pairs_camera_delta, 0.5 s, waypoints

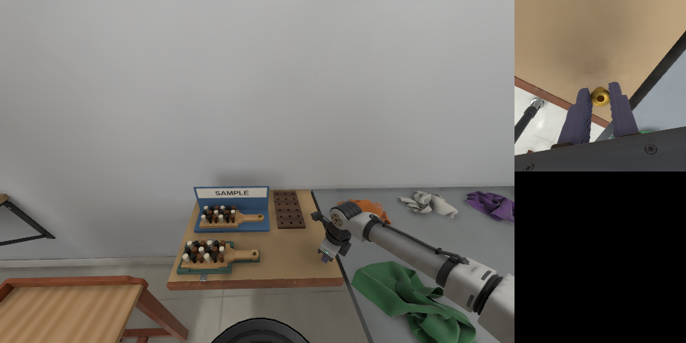R 245 298 603, 1 80 61, 69 -44 57, 20. Base. Camera 648, 0 -80 -60

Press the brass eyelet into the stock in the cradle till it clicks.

position x=-194 y=-36 z=-8 rotation rx=-0.1 ry=+0.0 rz=+0.0 grip=-20
